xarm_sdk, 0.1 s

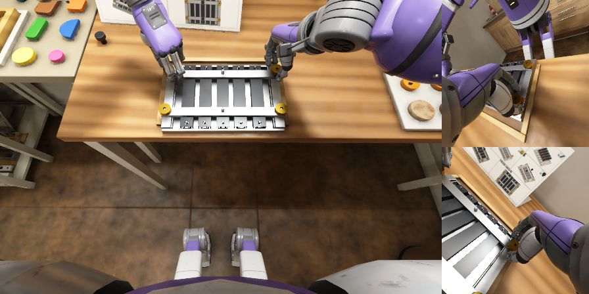R 487 -134 50, -1 -1 -100, 97 25 -1, 34, tips 15 20 124, 24 69 125, 6 70 125, -11 41 60. L 483 127 49, 0 1 -100, 77 64 0, 34, tips 15 -20 124, 24 -70 125, 6 -70 125, -10 -41 60. Base. Head 0 69. Camera 132 0 434, 36 0 -93, 0 -100 0
right.set_servo_cartesian([487.4, -133.8, 49.5, -179.5, 0.6, 104.4])
right.set_gripper_position(305)
right.move_thumb(14.8, 20.3, 124.2)
right.move_index(23.9, 69.4, 125.4)
right.move_middle(6.1, 70.1, 125.2)
right.move_ring(-10.5, 41.1, 60.3)
left.set_servo_cartesian([482.6, 127.3, 49.3, 179.9, -0.3, 129.7])
left.set_gripper_position(303)
left.move_thumb(14.8, -20.5, 123.7)
left.move_index(24.1, -69.7, 125.1)
left.move_middle(6.3, -69.7, 124.7)
left.move_ring(-9.9, -41.3, 60.3)
base.move(0.0, 0.0, 0.0)
head.move(-0.1, 68.8)

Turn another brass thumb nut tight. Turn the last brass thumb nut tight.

right.set_servo_cartesian([486.6, -133.6, 50.7, -179.7, 0.1, 127.4])
right.set_gripper_position(297)
right.move_thumb(14.8, 21.9, 124.2)
right.move_index(23.8, 70.3, 125.4)
right.move_middle(6.1, 70.2, 125.1)
right.move_ring(-9.5, 40.1, 65.3)
left.set_servo_cartesian([482.6, 127.1, 50.3, 180.3, 0.0, 152.2])
left.set_gripper_position(296)
left.move_thumb(14.9, -21.4, 124.2)
left.move_index(24.1, -70.2, 125.1)
left.move_middle(6.2, -70.5, 125.5)
left.move_ring(-9.9, -40.3, 65.3)
base.move(0.1, 0.0, 0.0)
